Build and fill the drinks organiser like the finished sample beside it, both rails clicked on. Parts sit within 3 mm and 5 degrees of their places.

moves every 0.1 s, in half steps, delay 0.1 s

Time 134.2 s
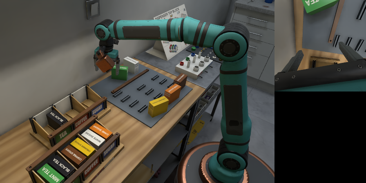C538 R469664500500600500597500474104

R573508624500484500500
R561506603502488500500
R545504578502492500500
R526502546502496500500
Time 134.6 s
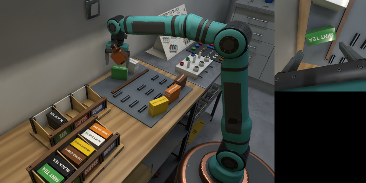C538 R481666521499600500598500483104

hold
R505498506
hold
hold
hold
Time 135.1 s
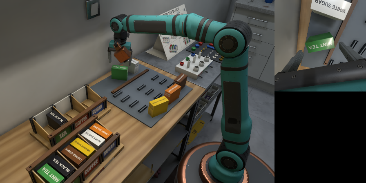C538 R483666525500600500599500484104

hold
R500498498
hold
R500498498
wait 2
R502526500
R502548500
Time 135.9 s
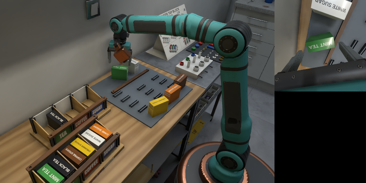C538 R482666525500600500599500484104

R502550500
R502532500
hold
hold
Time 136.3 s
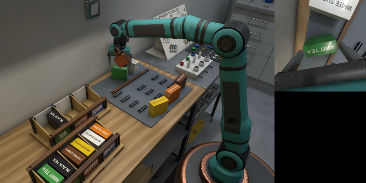C538 R482674525500600500599500484104

hold
R502498500500500500497
hold
R502498500500500500497
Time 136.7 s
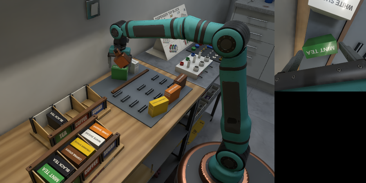C538 R482675525500600500599500484102

hold
R500498498500500500497
hold
R502496500500500500497
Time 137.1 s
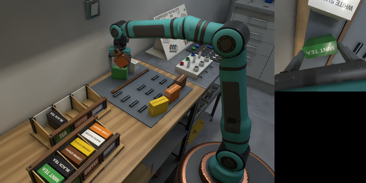C538 R483675525500600500599500484096

R502496500
R502496500500500500497
hold
hold
hold
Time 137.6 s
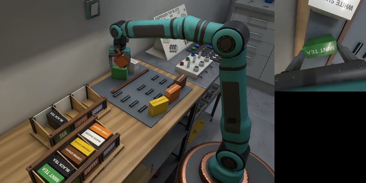C538 R482675525500600500599500484091

R502470500
R502440500
R502398498
R497376490
R481372464500502500500
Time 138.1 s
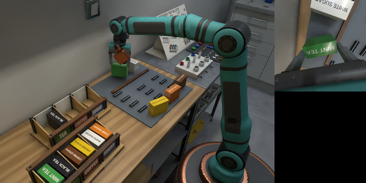C538 R482667525500600500599500484091

R462388431500506500500
R443422397500512500500
R431454375500514500500
R426478366500516500500
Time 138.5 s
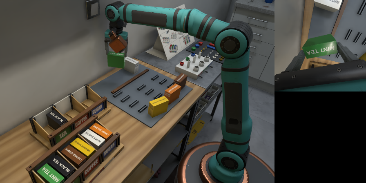C538 R477647515500600500598500481091

R424490364500516500500
R424494364500516502500
R424496362500516502500
R424496362498516502500
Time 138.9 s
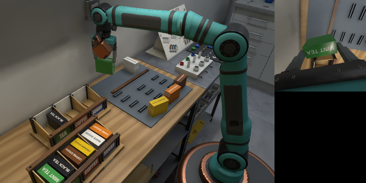C538 R464645493500600501596500471091

R422496362498516500500
R422496364498516500500
R424496362498516500500
R424496362500516502500
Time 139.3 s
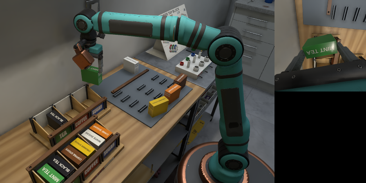C538 R450644469501600501593500462091

R424496362500516502500
R424496364500516502500
R424496364498516500500
R424496364498516500500
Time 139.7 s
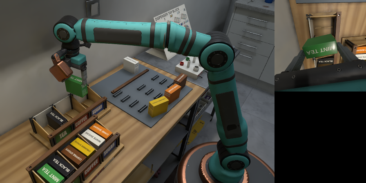C538 R437644446500600501588500453091

R424496364498516500500
R427498370498516502500
R431504379500516502500
R447512402500512502500
